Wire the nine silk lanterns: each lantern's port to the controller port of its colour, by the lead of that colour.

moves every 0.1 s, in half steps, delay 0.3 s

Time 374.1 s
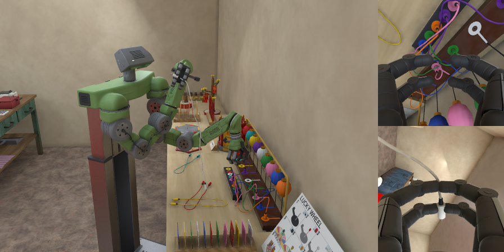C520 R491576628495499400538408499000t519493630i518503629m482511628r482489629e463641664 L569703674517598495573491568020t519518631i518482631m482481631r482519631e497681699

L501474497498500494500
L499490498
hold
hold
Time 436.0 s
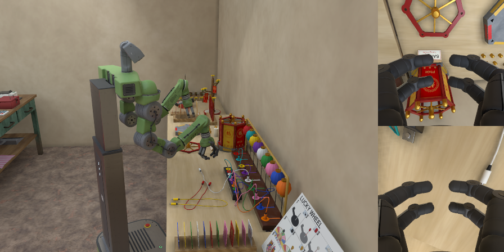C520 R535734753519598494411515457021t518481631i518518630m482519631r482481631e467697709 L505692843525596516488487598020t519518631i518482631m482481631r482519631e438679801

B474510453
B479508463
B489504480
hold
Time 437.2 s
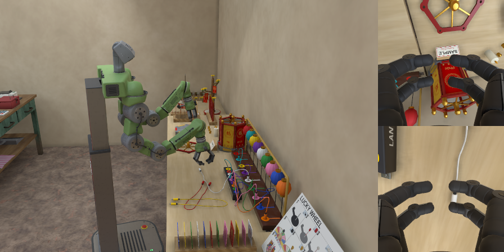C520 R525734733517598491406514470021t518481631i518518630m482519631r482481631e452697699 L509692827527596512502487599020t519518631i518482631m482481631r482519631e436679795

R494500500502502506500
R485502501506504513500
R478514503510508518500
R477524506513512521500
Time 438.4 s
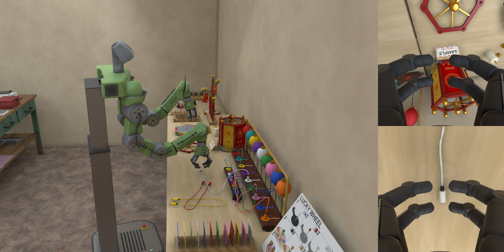C520 R520741735500600500402500479021t518481631i518518630m482519631r482481631e454697699 L509692827527596512502487599020t519518631i518482631m482481631r482519631e436679795

R497534499
R499526498
R499518498
hold
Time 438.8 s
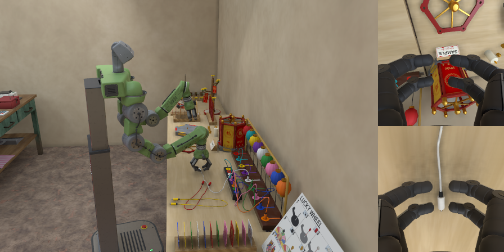C520 R519747735500600500402499479021t518481631i518518630m482519631r482481631e453700698 L509692827527596512502487599020t519518631i518482631m482481631r482519631e436679795

hold
R497500499
hold
hold
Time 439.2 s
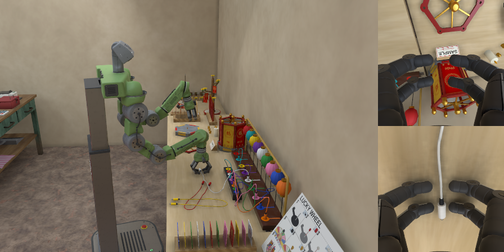C520 R519751735500600500402500479021t518481631i518518630m482519631r482481630e453701698 L509692827527596512502487599020t519518631i518482631m482481631r482519631e436679795

hold
Rt500504500i500495500m500495500r500505500
hold
Rt500504500i500495500m500495500r500505500
Rt500503500i500495500m500495500r500505500
Rt500503500i500495500m500495500r500505500
Rt500503500i500495500m500499500r500499500
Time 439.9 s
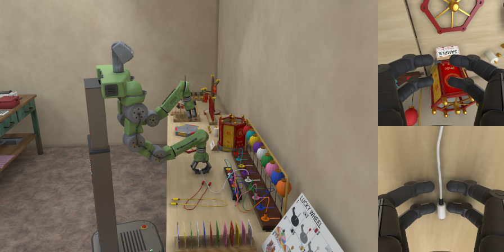C520 R519751735500600500402500479014t518485631i518515631m482515631r482485630e453701698 L509692827527596512502487599020t519518631i518482631m482481631r482519631e436679795

Rt500504500i500495500m500501500r500499500
Rt500504500i500495500
Rt500504500i500495500
Rt500504500i500495500
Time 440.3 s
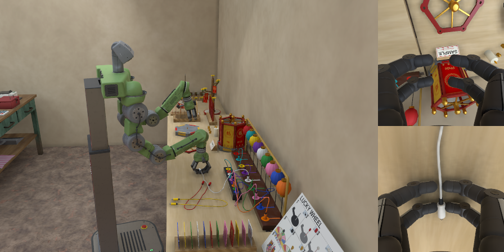C520 R519751735500600500402500479005t518488631i518509631m482513631r482487631e453701698 L509692827527596512502487599020t519518631i518482631m482481631r482519631e436679795

Rt500505500i500494500
Rt500505496i500492495m500492496r500508496
Rt500514489i500478483m500478486r500522486
Rt500522480i500468469m500469474r500531474
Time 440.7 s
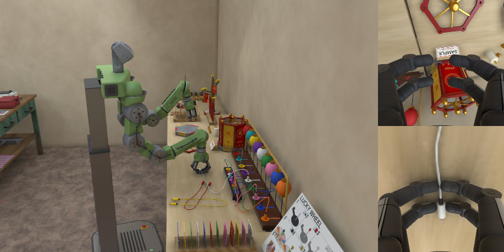C520 R519751735500600500402500479000t518491632i518507632m482514631r482486631e453701698 L509692827527596512502487599020t519518631i518482631m482481631r482519631e436679795

Rt500522480i500469468m500467471r500532471
Rt500521483i500470471m500468473r500531474
hold
hold
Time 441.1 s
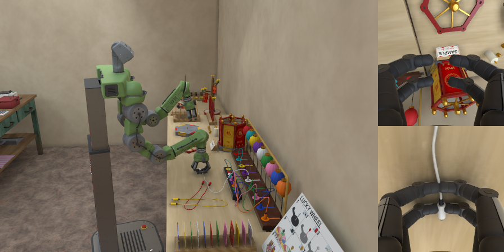C520 R519751735500600500402500479000t518494629i518503629m482511629r482489628e453702698 L509692827527596512502487599020t519518631i518482631m482481631r482519631e436679795

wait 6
R497496499
R497490499
R498480501
R500468500
R499456498
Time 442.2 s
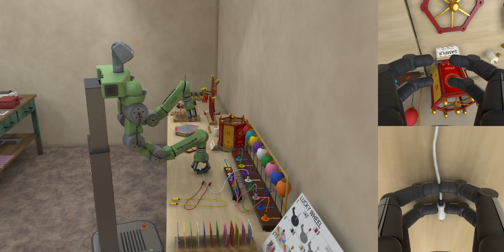C520 R519751735500600500402500479000t517494629i518503629m482510629r482489628e453701698 L509692827527596512502487599020t519518631i518482631m482481631r482519631e436679795

R497446499
R497454499
R497476499
hold
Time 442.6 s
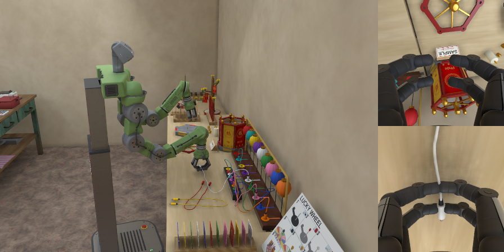C520 R519744735500600500402500479000t517494629i518503629m482510629r482489628e453699698 L509692827527596512502487599020t519518631i518482631m482481631r482519631e436679795

hold
hold
hold
R499478498
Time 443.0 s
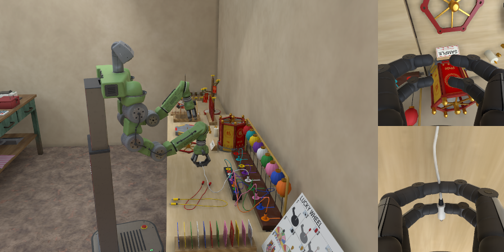C520 R519738735500600500402500479000t517494629i518503629m482510629r482489628e454697699 L509692827527596512502487599020t519518631i518482631m482481631r482519631e436679795

R503454497497500499500
R509432484487504492500
R519420470471506483500
R541420452454504471500
R560428439443496463500
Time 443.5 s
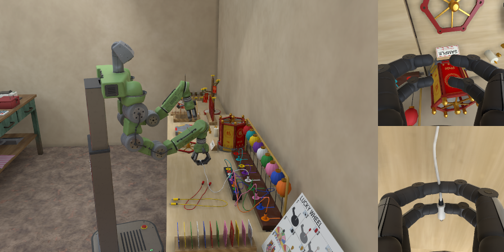C520 R519734734500600499402500479000t517494629i518503629m482510629r482489628e455694699 L509692827527596512502487599020t519518631i518482631m482481631r482519631e436679795

R573442435438488456500
R580460437437484452500
R582476442436478454500
R581488453434470457500
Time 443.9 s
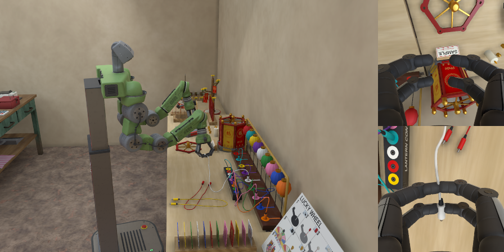C520 R529718724520593470403514479000t517494629i518503629m482510629r482489628e456685703 L509692827527596512502487599020t519518631i518482631m482481631r482519631e436679795

R575498466434466461500
R570506476433464466500
R560516490433462470500
R551528500432462475500
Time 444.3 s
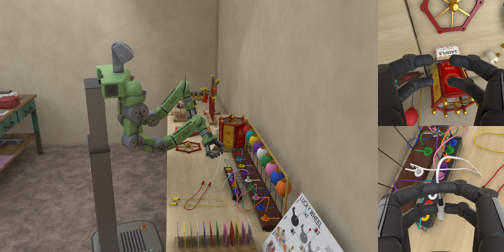C520 R547711712553561440416528454000t517494629i518503629m482510629r482489628e454692704 L509692827527596512502487599020t519518631i518482631m482481631r482519631e436679795

R535538509440466480500
R522544516453472486500
R512544511474482492500
R505540502
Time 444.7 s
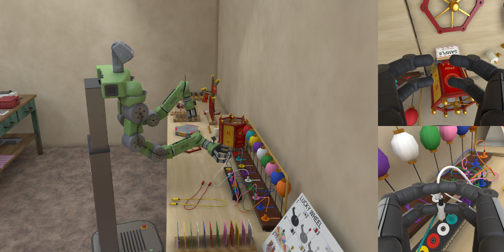C520 R561712709577516438436514424000t517494629i518503629m482510629r482489628e451700701 L509692827527596512502487599020t519518631i518482631m482481631r482519631e436679795

R501524497
hold
hold
hold
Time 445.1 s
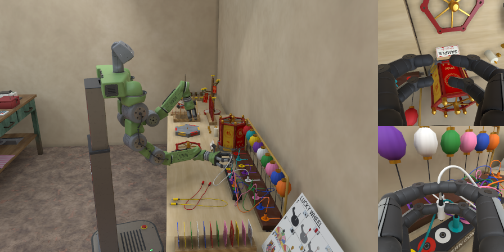C520 R565720711585498447447501415000t517494629i518503629m482510629r482489628e451704700 L509692827527596512502487599020t519518631i518482631m482481631r482519631e436679795

hold
R499516498501500504500
R501534497502500506500
R501534497
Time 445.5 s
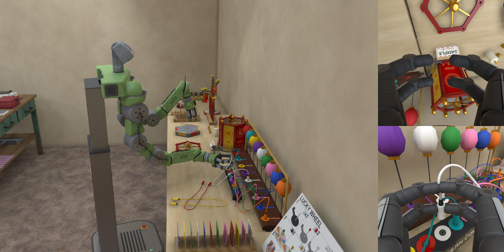C520 R565722711585498448448501415000t517494629i518503629m482510629r482489628e451704700 L509692827527596512502487599020t519518631i518482631m482481631r482519631e436679795

R499524498
R497516499
R497514499
R497512499
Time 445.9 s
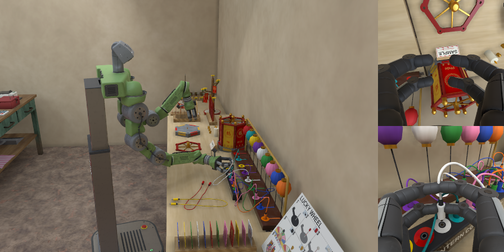C520 R566728711585500448448500415000t517494629i518503629m482510629r482489628e452704701 L509692827527596512502487599020t519518631i518482631m482481631r482519631e436679795

R497516499
R499522498
R499528498
R499526496
